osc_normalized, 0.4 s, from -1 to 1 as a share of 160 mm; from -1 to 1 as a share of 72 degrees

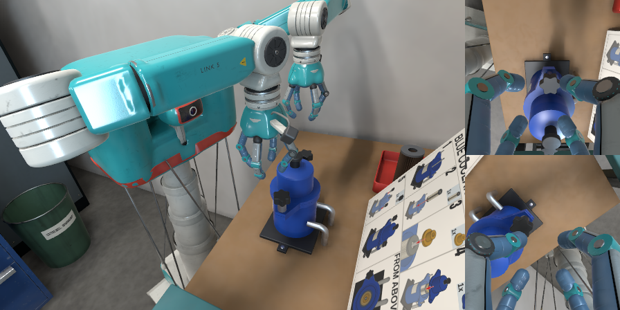R 422 -17 284, 0 0 -100, -93 -36 0, 44, tips 0 -29 123, 29 0 123, 0 29 123, -29 0 123. L 353 218 286, 0 0 -100, 49 87 0, 49, tips 0 31 123, 32 0 123, 0 -31 123, -32 0 123. Base. Camera 713 -342 596, -64 54 -54, 69 71 -12

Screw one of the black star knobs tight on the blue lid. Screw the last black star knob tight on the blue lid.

done
